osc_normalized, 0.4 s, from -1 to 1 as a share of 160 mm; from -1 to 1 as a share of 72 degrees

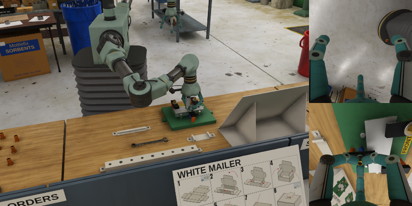R 439 -370 73, 7 -5 -100, 39 92 -2, 8, tips 0 -13 132, 10 5 131, -11 6 132. L 375 476 235, 0 0 -100, 0 -100 0, 142, tips 0 82 147, 71 -41 147, -71 -41 147. Base. Camera 292 -1484 788, -3 86 -52, 100 1 -3

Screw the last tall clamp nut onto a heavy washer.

[0.000, 0.004, 0.000, 0.000, 0.000, 0.000, 0.79, 0.000, -0.058, 0.022, 0.067, 0.051, 0.034, -0.077, 0.034, 0.034, 0.000, 0.000, 0.000, 0.000, 0.000, 0.000, -1.00, 0.000, 0.000, 0.000, 0.000, 0.000, 0.000, 0.000, 0.000, 0.000, 0.000, 0.000, 0.000]
